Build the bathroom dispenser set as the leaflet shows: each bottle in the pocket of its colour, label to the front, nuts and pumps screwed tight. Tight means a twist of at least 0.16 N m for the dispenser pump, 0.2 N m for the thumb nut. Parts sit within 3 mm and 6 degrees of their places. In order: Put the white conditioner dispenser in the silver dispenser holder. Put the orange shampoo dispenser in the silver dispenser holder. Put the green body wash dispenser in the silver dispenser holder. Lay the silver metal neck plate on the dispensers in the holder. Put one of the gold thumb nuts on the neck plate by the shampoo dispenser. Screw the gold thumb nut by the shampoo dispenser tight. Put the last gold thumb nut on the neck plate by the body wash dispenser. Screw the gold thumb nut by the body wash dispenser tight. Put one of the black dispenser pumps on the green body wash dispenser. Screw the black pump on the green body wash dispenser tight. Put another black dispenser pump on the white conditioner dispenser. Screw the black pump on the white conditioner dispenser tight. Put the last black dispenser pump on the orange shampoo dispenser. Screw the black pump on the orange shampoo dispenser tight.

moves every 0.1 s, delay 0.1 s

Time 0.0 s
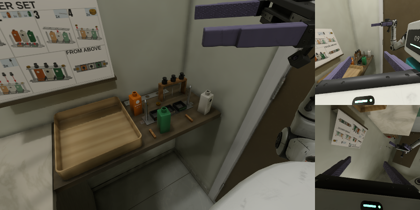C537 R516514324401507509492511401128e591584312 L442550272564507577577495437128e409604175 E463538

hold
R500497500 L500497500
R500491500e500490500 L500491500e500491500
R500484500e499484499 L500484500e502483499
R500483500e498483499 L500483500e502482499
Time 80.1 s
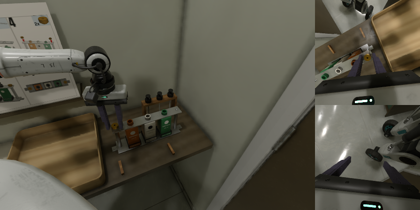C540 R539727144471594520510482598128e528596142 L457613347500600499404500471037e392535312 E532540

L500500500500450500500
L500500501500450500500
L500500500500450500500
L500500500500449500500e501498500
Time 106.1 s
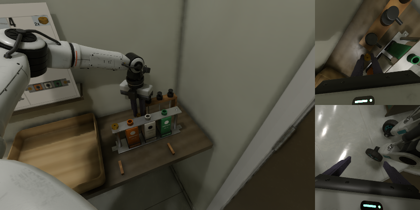C540 R539727144471594520510482598128e528596142 L476623378500600501596500470025e423532330 E532540

L514453485499473500500
L521457481500466500500e505476497
L528462479500461500500e512476498
L535470481499459500500e522481501
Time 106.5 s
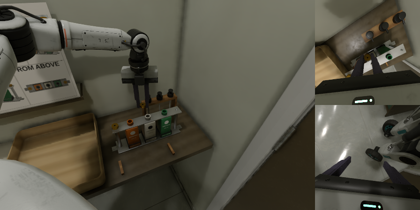C540 R539727144471594520510482598128e528596142 L486604370500600501598499520025e424522328 E532540

L542478485499457500500e532485503
L547488494499457500500e542488503
L549499503500459500500
L546510510500464500500
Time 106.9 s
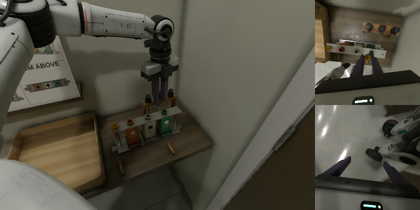C540 R539727144471594520510482598128e527596142 L505598367499600500567501575025e442517330 E532540

L540518516500471500500
L528520516501479499500
L516519511501488499500
L507513507501494499500
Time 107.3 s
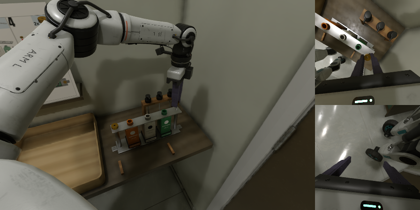C540 R539727144471594520510483598128e527596142 L518606373499600499538501592025e459524330 E532540

hold
hold
hold
hold
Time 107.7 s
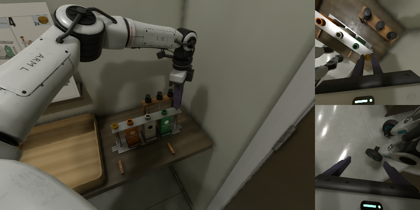C540 R539727144471594520510482598128e527596142 L519607374500600500537500593025e459525330 E532540

hold
L500500500
hold
hold
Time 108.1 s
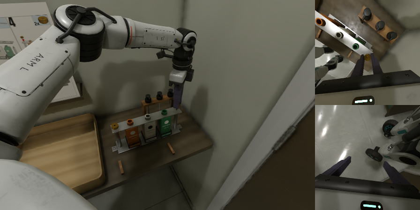C540 R539727144471594520510482598128e527596142 L519607374500600500537500593025e459525330 E532540

L500504500
L500508500
L500509500
L500508500
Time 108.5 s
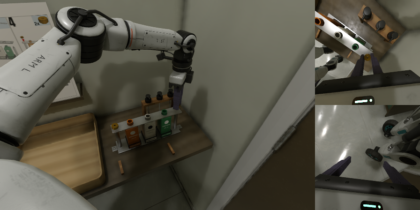C540 R539727144471594520510482598128e527596142 L519610374500600500537500593025e460526331 E532540

L500507500500500501500
L500506500
hold
L500501500
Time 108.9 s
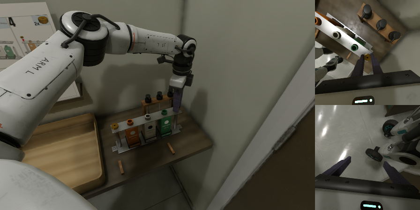C540 R539727144471594520510482598128e527596142 L519612374499600500537500593025e460527331 E532540

hold
hold
hold
L500501500500523500500
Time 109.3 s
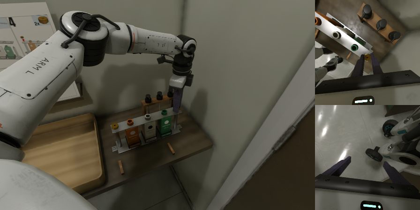C540 R539727144471594520510482598128e527596142 L519612374499600500537500593025e461527331 E532540

L500501500500546500500
L500501500500553499500
L500501500500554499500
L500501500500555500500
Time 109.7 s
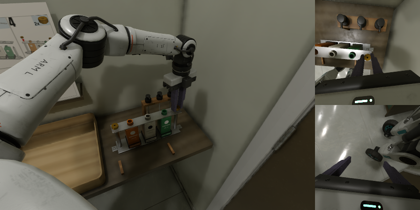C540 R539727144471594520510482598128e527596142 L519612374500600500591500542025e459529331 E532540

L500501500500554500500
L500501500500554500500
L500501500500554500500e497501500
L500501500500554500500
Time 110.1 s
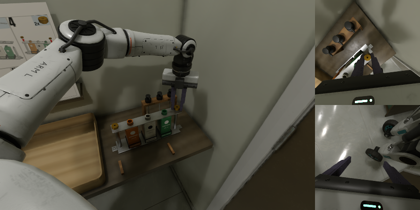C540 R539727144471594520510482598128e528596142 L519613374500600501592500461025e458531332 E532540

L500501500500554500500
L500501500500554500500
L500501500500554500500
L500501500500554500500
